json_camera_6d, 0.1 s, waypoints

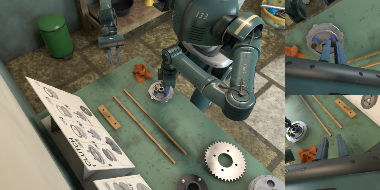R -122 -143 1047, 18 98 10, -97 19 -13, 22. L 107 -29 1039, -1 59 81, 1 81 -59, 11. Base. Camera 889, 0 -58 -81
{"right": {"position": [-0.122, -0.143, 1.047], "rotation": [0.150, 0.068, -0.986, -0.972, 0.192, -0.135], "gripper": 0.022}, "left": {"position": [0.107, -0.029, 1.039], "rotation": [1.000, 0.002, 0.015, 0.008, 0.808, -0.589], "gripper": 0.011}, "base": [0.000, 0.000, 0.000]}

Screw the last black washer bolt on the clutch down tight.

{"right": {"position": [-0.122, -0.142, 1.046], "rotation": [0.149, 0.069, -0.986, -0.972, 0.192, -0.134], "gripper": 0.023}, "left": {"position": [0.107, -0.022, 1.049], "rotation": [0.979, 0.171, -0.111, -0.203, 0.790, -0.579], "gripper": 0.000}, "base": [0.000, 0.000, 0.000]}
